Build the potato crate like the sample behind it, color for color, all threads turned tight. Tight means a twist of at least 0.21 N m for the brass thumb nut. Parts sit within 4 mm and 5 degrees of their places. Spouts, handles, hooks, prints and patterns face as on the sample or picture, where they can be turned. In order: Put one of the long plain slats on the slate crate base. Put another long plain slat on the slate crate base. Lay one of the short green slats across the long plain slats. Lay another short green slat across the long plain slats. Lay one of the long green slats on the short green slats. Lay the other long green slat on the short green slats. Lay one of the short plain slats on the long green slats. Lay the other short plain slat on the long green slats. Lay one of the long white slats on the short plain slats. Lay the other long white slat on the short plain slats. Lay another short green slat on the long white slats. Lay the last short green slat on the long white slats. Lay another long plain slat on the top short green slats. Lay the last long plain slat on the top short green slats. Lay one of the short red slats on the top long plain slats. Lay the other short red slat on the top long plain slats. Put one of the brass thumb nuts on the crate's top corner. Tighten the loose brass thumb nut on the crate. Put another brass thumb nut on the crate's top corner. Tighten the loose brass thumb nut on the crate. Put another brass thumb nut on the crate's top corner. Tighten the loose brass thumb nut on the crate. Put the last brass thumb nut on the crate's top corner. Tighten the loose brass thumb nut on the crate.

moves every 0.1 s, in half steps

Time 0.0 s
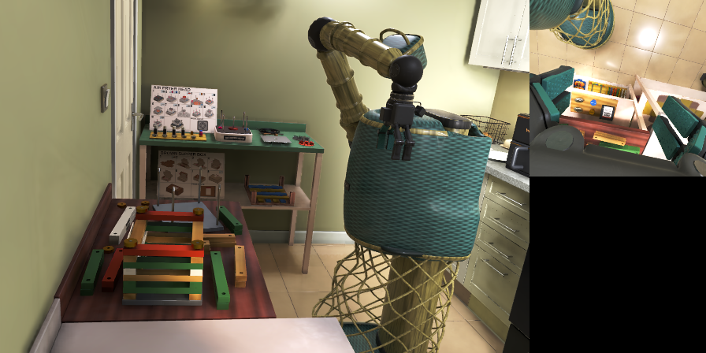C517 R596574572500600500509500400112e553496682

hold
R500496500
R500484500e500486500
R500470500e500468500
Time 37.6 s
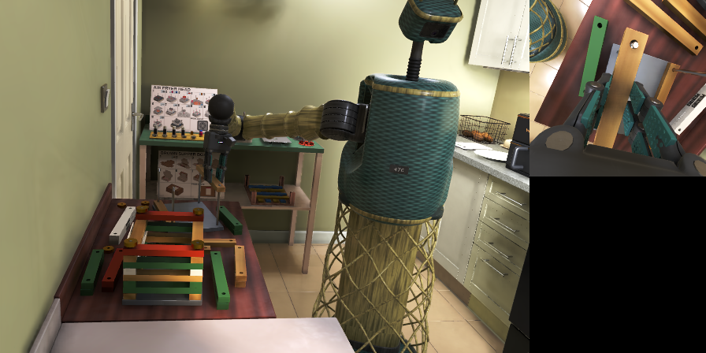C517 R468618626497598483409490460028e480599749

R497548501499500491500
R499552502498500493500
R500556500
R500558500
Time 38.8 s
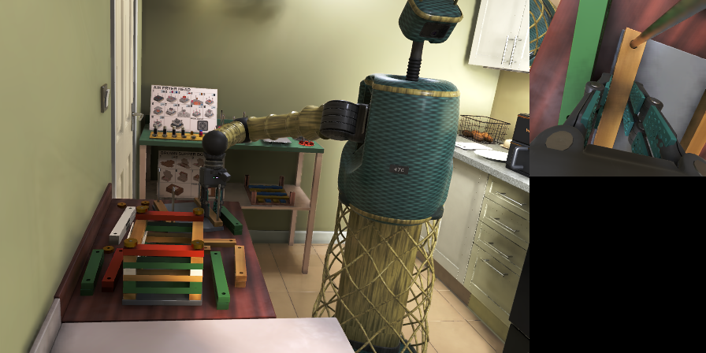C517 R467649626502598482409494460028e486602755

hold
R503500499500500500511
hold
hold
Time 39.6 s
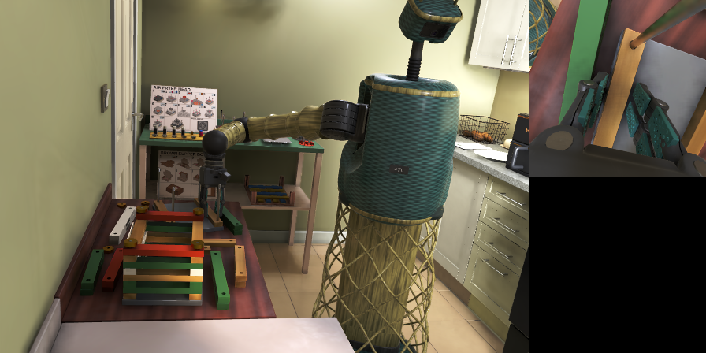C517 R467647626502598482409494460039e486602755

R503452499
R505434498
R511416498
R517406496
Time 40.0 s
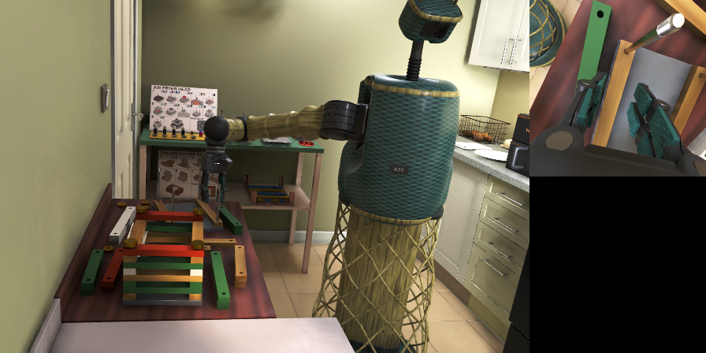C517 R468633626502598481409494460042e484601753

R528406493503500499500
R540414491503498497500
R554442488502498494500
R561478486502500494500
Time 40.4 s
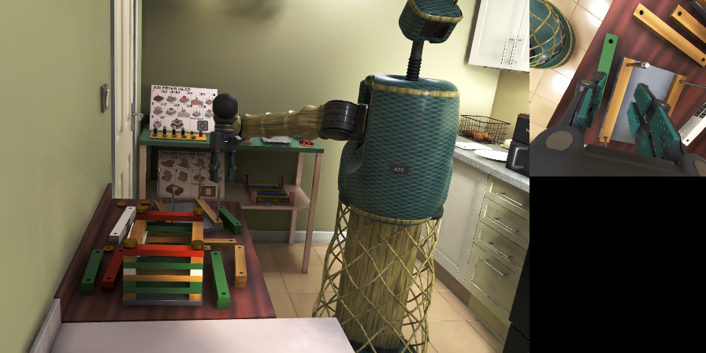C517 R476616624504598482409496459042e478598748

R546516492504500495500
R526542495
R511542498501498496500
R506528500
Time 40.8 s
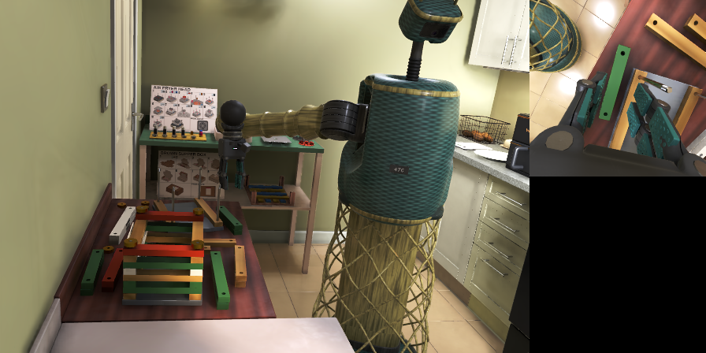C517 R483622622506599484409499459042e477597747

R504516500
R504510500
R503506499
hold
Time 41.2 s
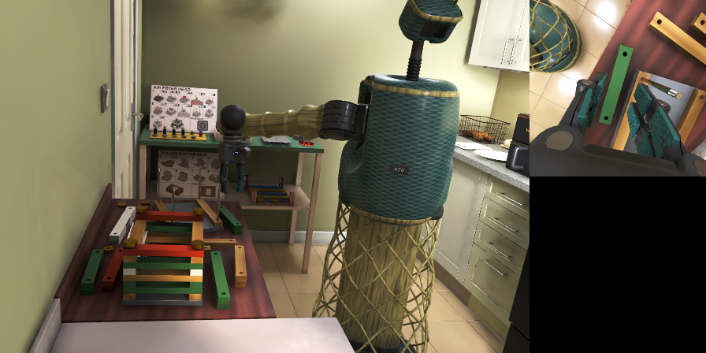C517 R484625622507599484409500459042e478597748

hold
R500498500
hold
hold
hold
R500498500
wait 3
R502514501
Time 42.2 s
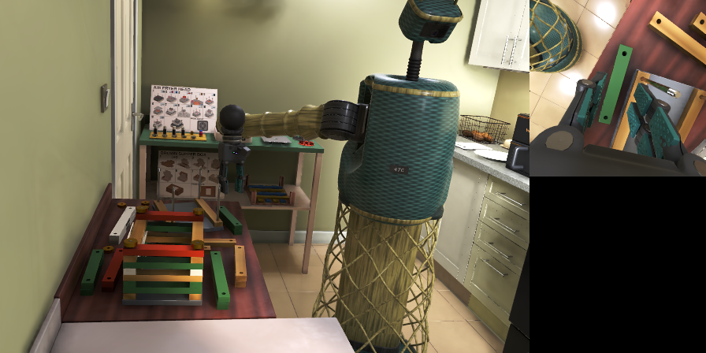C517 R483625622507599484409500459042e478597748

R500530500e508508507
R501550498e510510508
R501566498
R503570499
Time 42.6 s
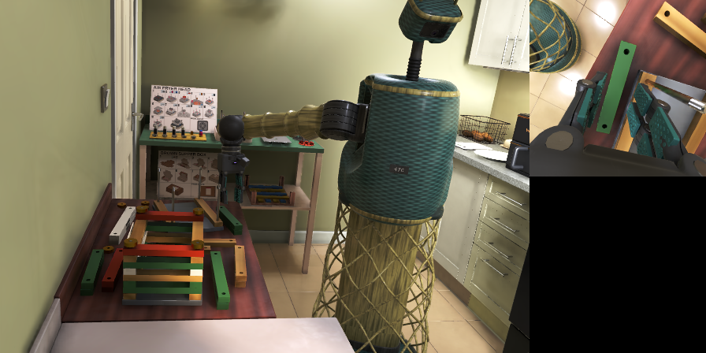C517 R483636622507599485409500459042e480599749

R503564499
R502548501
R502532501
R502518501
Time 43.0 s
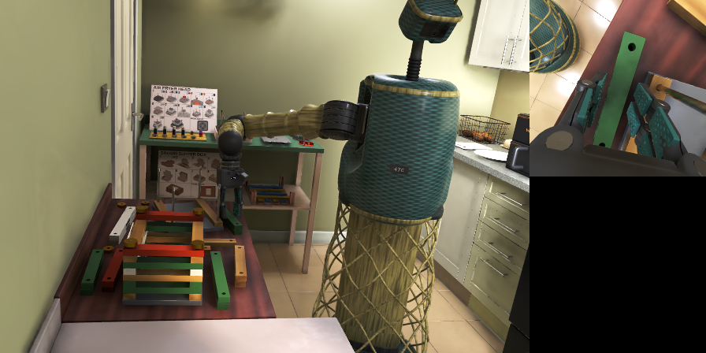C517 R483647622507599484409500459042e481599751

R502512501
hold
hold
R501498498500500500460
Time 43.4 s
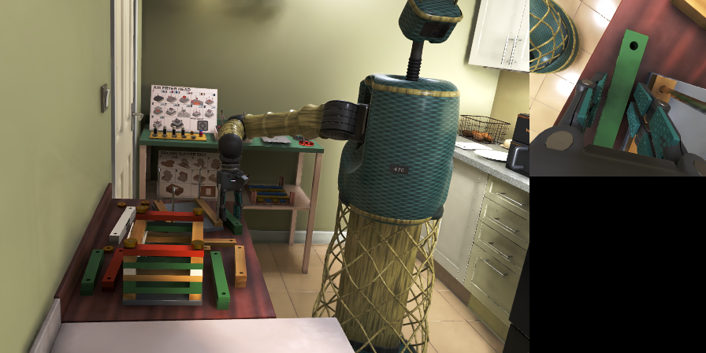C517 R484649622507599484409500459042e481599751

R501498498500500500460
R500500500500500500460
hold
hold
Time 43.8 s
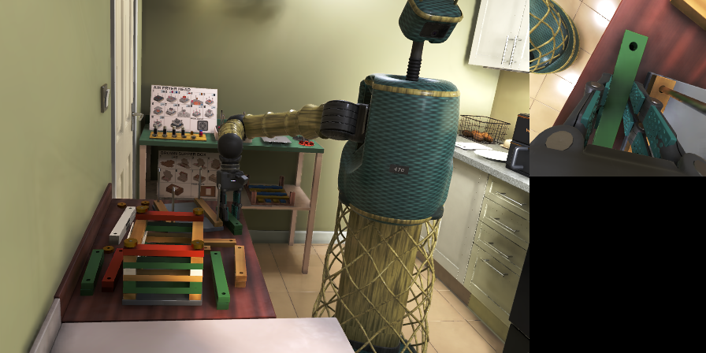C517 R483649622507599484409500459027e481599751

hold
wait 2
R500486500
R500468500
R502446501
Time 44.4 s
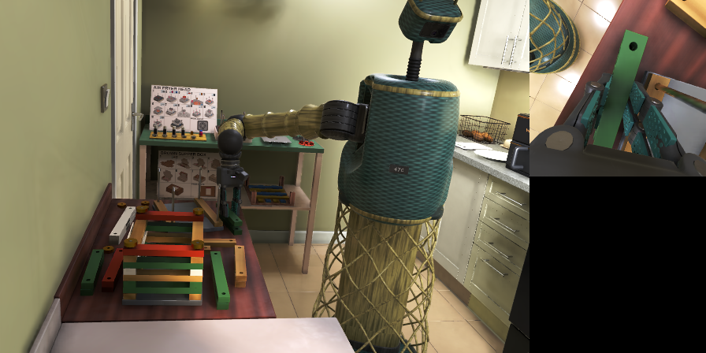C517 R483644622507598484409500459027e481599751

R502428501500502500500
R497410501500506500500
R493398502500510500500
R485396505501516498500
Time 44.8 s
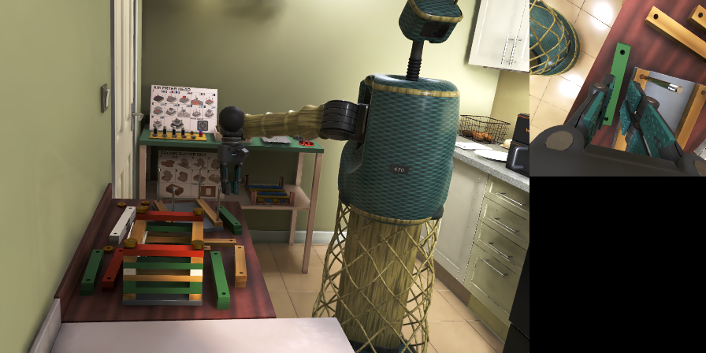C517 R482623623506598483407499464010e479598749

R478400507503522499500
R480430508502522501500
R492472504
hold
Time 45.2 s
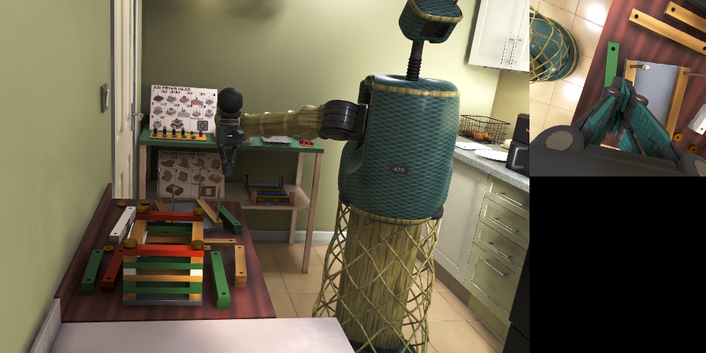C517 R479612624504598483403500475000e477597746

hold
R503502499500498500539
R505506498500494500500
R510522495500490500500
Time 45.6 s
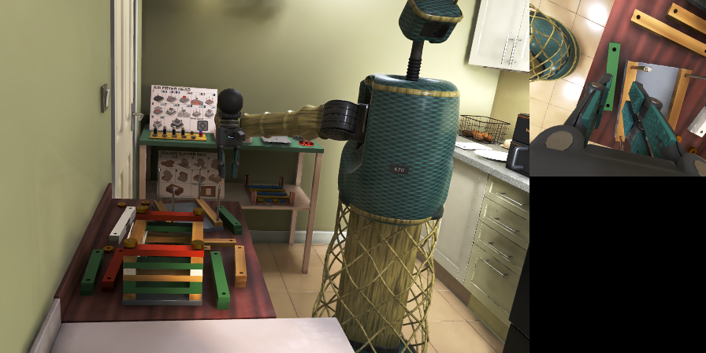C517 R479613624504599483404500472038e477597746

R515540495500486500500
R515544495500484500500
R513538494500486500500
R510528495500490500500
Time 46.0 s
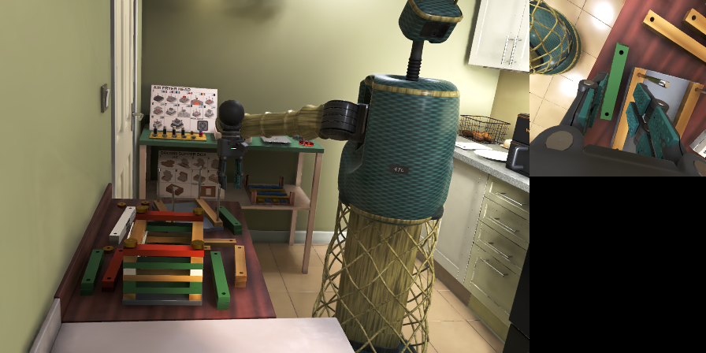C517 R482622622506599484407500462039e478597747

R508520496500492500500
R505512498
R503506499500496500500
R502502501
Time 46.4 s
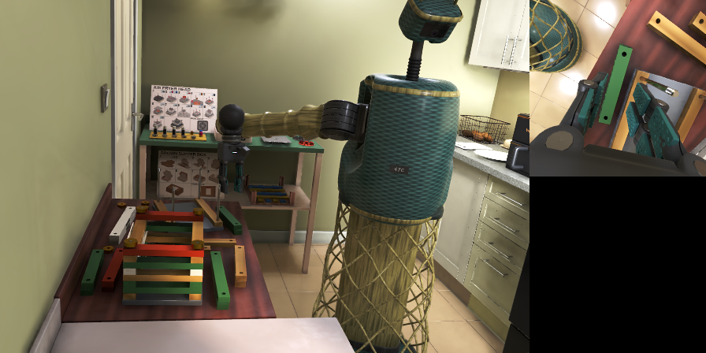C517 R483625622507599485409500458039e478597747

hold
hold
R501512498
R501530498
R500552500
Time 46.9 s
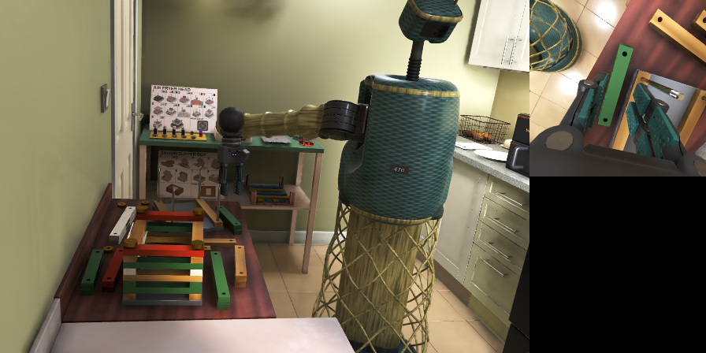C517 R483628622507599485409500458039e478597748

R502568501
R502570501
R502564501
R502548501
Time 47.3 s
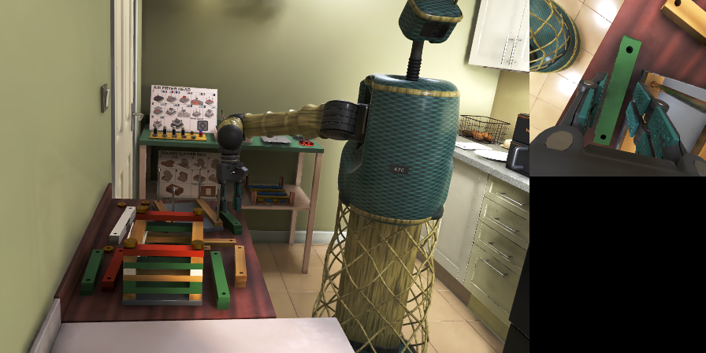C517 R483643622507599485409500458039e481598750

R502532501
R500518500
R500510500
hold
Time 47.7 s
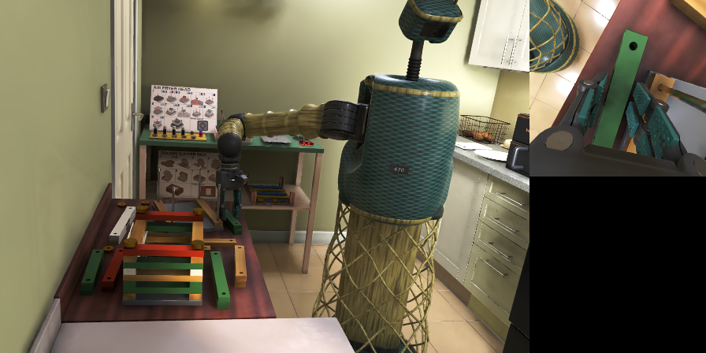C517 R483648622507599485409500458039e481598751

hold
R501500498500500500461
hold
hold
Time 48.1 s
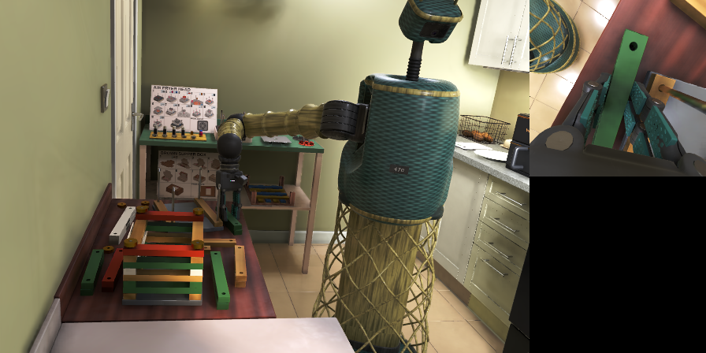C517 R483649622507599485409500458028e481598751

R502498501
hold
hold
hold
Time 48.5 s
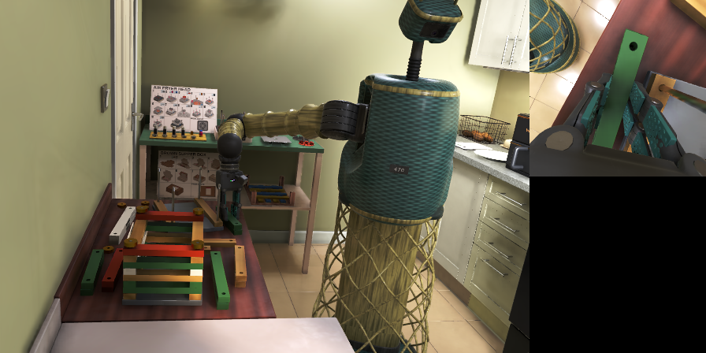C517 R483648622507599485409500458027e481598751

R501486498
R500468500
R502444501
R500422500500502500500
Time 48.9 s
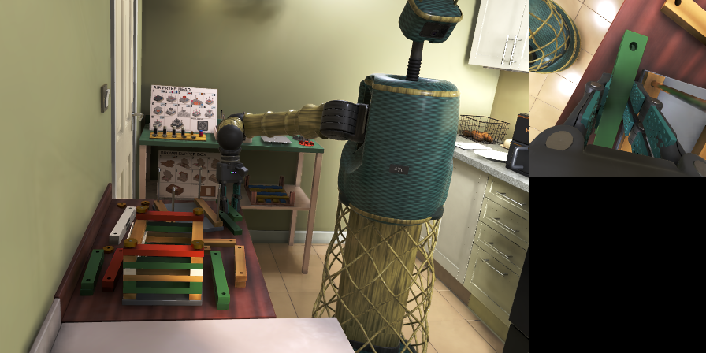C517 R483639622507599484409500459027e481597751

R497406501500504500500
R495396502500508500500
R490392505500512500500
R483394506501518498500
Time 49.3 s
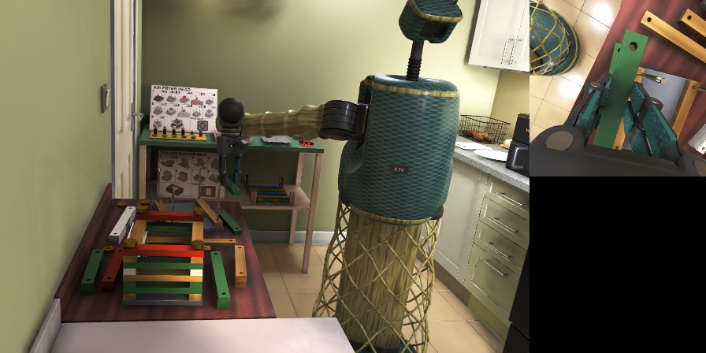C517 R481617623506598483406500466027e478597748

R474410512503526499500
R467430513502534501500e490468498
R463458514500538500500e503466516
R462482516500538500500e508486512
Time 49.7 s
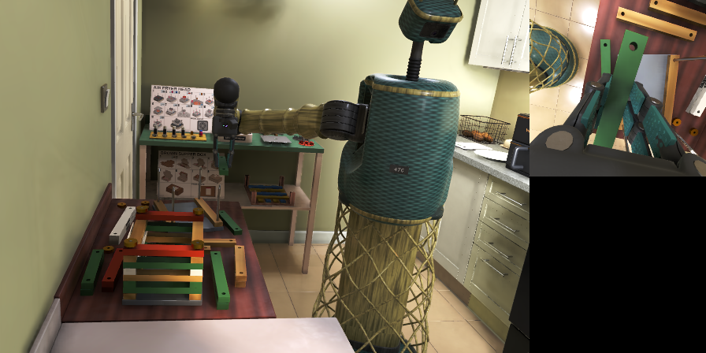C517 R473604626502598483400500491027e476592747

R462494516500538500500e511500515
R462500516500538500500
R464502516502538501500e511490517
R464502516501538503500e513468522
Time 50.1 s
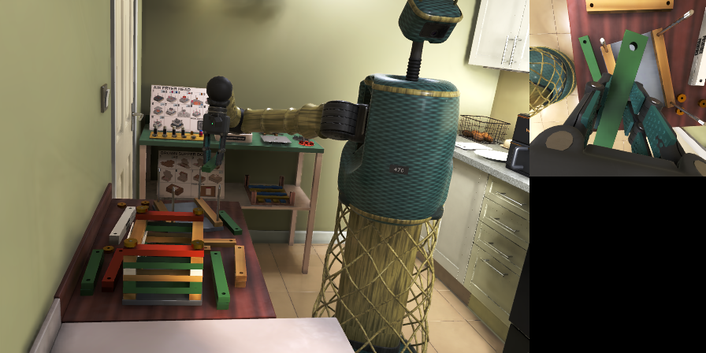C517 R465604630497599483402500520027e479591750

R462502516499538502500e514468520
R464502516500536500500e511486517
R462504516500536500500
R462502516499538502500
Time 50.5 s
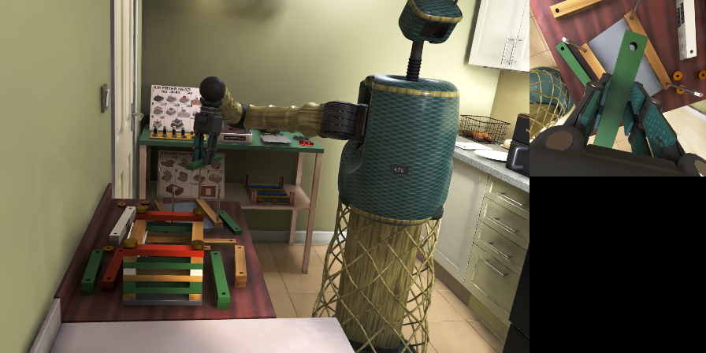C517 R456605634493599485411501547027e481587754

R465502515499538502500
R464502516500538500500
R464502516502538501500
R464502516502538501500
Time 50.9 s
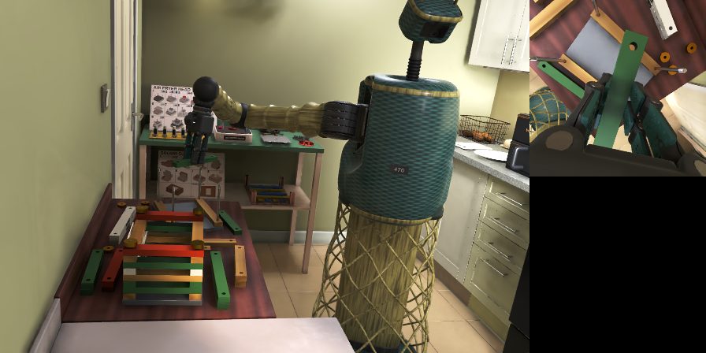C517 R448606637488599488429500570027e482587755

R464502516499538502500
R464504516499536502500
R467502515500534500500
R472502511500530500500
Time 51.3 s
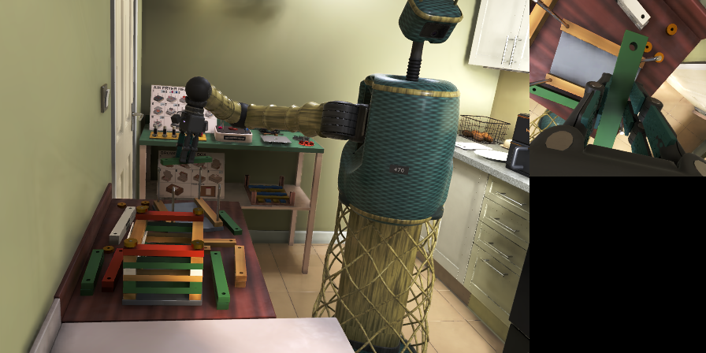C517 R440606641485599491450501587027e483587756

R480502508502522501500
R487500506502514501500
R494498504499508502500
R497498501499504502500
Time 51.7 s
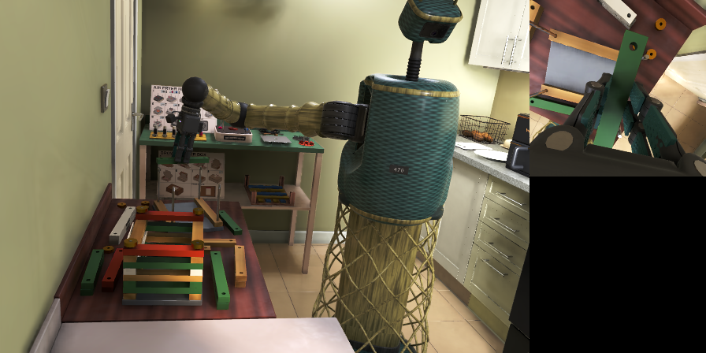C517 R437607642484598493459500591027e482586755

R500498500500502500500
hold
hold
R498502510
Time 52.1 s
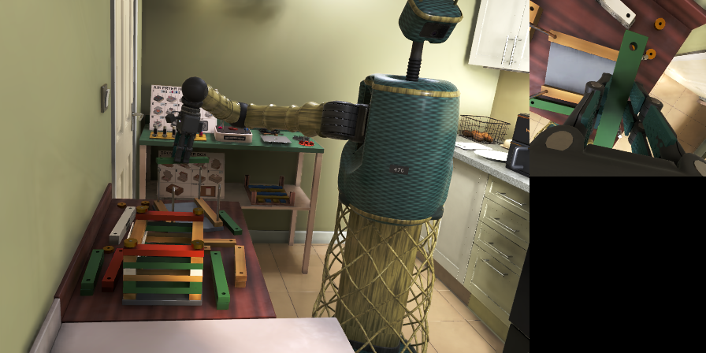C517 R437607643484599493460500592027e482586755

R493504519
R489508528
R487512529
R492516522
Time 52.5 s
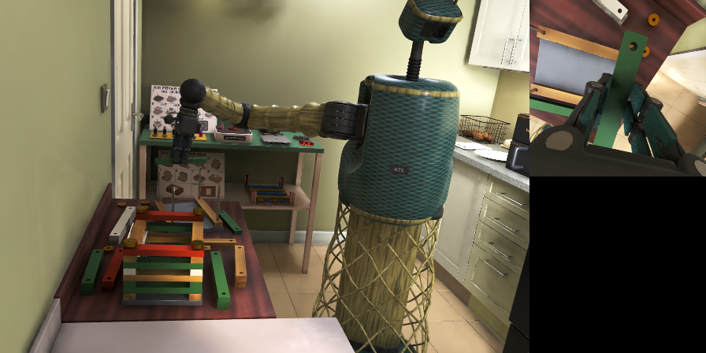C517 R434609648484599493460500592027e486588759

R495518513e514498514
R499518504
R502516501
R503514499
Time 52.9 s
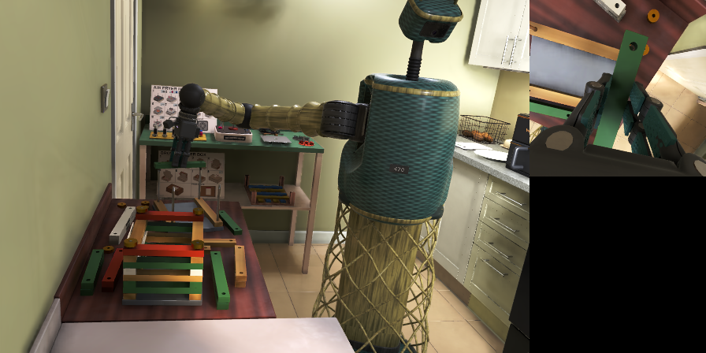C517 R434613649484599493460500592027e488587761

R502510501
hold
hold
R501498498
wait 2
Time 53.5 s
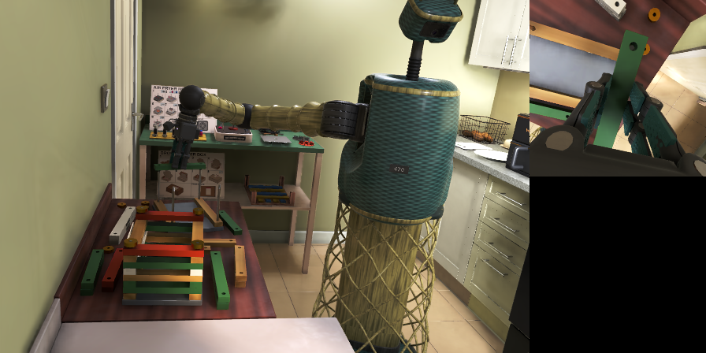C517 R434615649484599493460500592027e488588761

R499502502498500495500
R497506501495500492500
R497516501498500495500
R502530501
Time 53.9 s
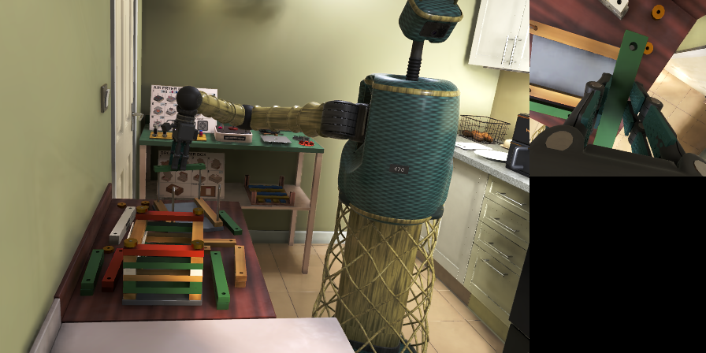C517 R433617650488599491460504591027e489589761

R503542499502500505500
R504548500504500508500
R504558500504500506500
R503570499501500503500
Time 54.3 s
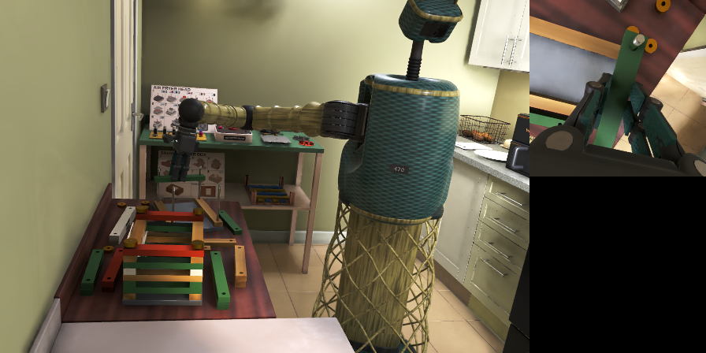C517 R434628650484599493460500591027e491589762

R501570498
R502562501
R502544501
R503530499
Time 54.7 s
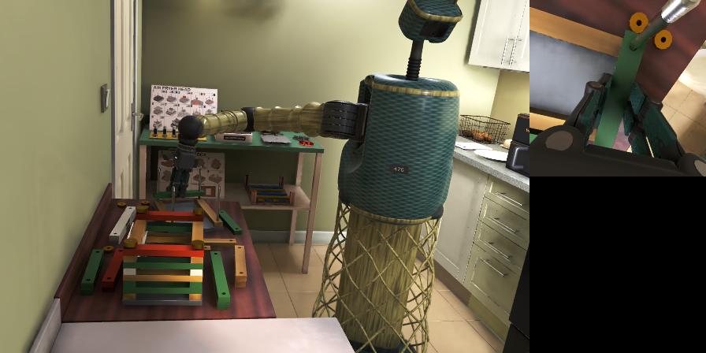C517 R434642649484599493460500591027e492591763

R503518499
R502510501
hold
hold
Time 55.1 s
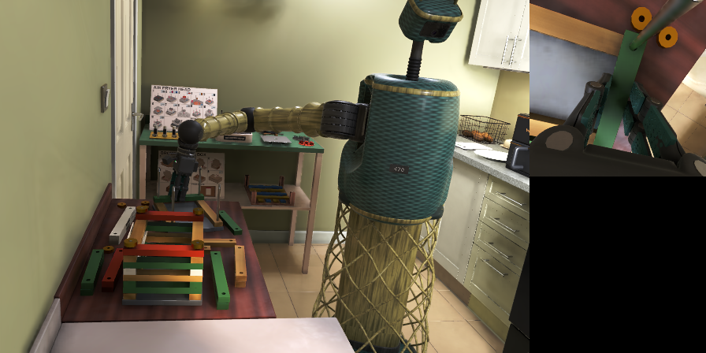C517 R434645650484599493460500591027e492591763

hold
R503500499500500500512
hold
hold
hold
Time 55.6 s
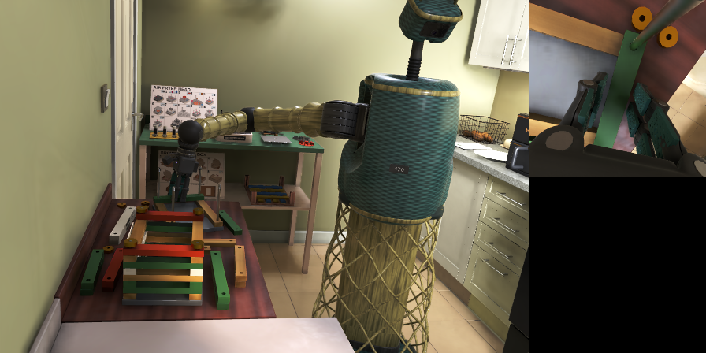C517 R434645649484599493460500591040e492591763

R500490500500500500494
R500478500
R508470495500492500500
R521468489500482500500
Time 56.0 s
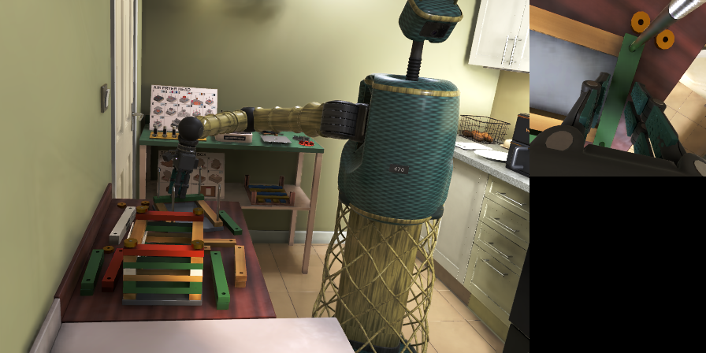C517 R435641649485599493457500590034e492591763

R532474484500472500500
R537484480500466500500
R541490477500464500500
R543490477500462500500
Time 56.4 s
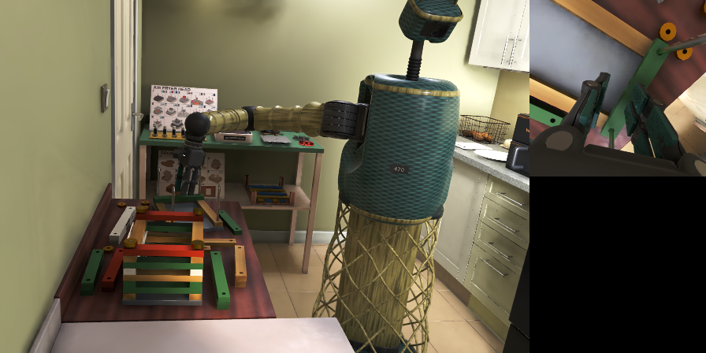C517 R442637645487598489437500578034e492590763

R543490477500462500500
R541492477500462500500
R541492477500462500500
R543492477500462500500
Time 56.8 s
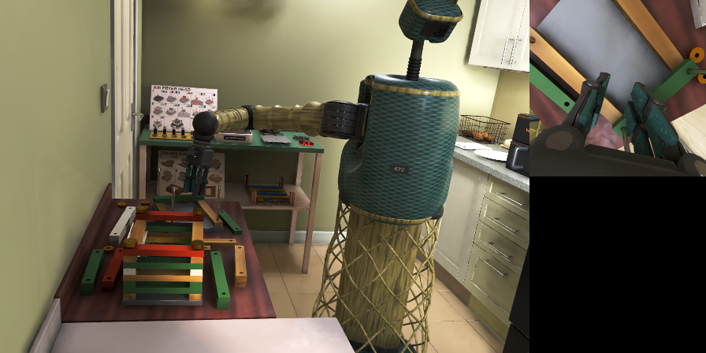C517 R451635640490598486417500556034e491589763

R543492477500464500500
R543490477501464498500
R541490477501462498500
R541492477500462500500
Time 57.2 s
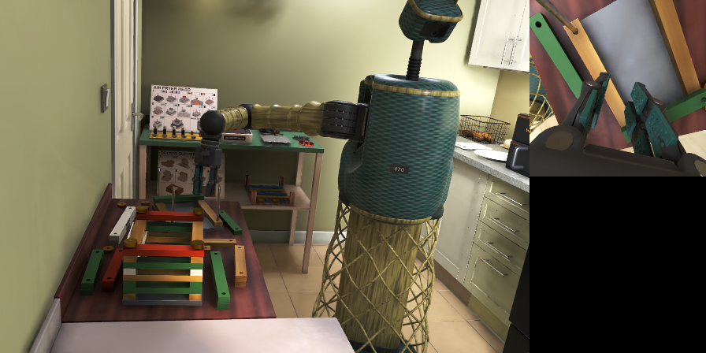C517 R460633634494599484405500530034e489588761

R542492479500462500500
R542492479501462498500
R543492477501462498500
R541492477500464500500
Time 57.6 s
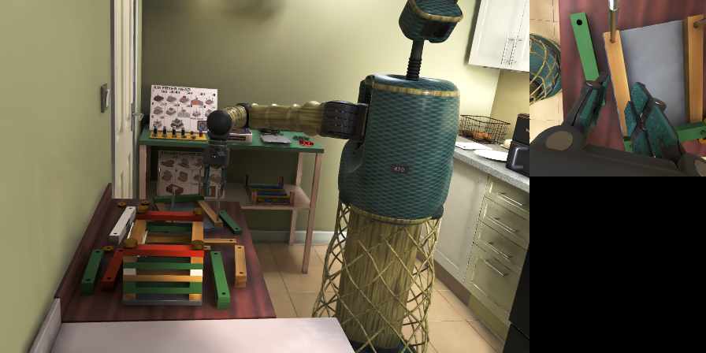C517 R469631630500599483400500501034e485586758

R543492477498464499500
R543490477498462499500
R539492481500464500500
R535494481501470498500
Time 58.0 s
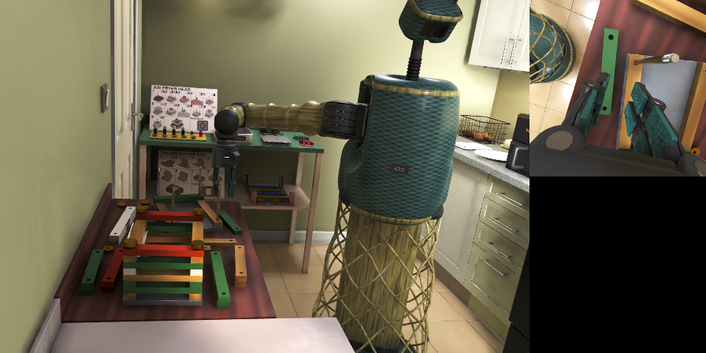C517 R478630625504598483404499474034e481586754

R527494485501476498500
R519496490500482500500
R513496494500488500500
R510498495500494500500
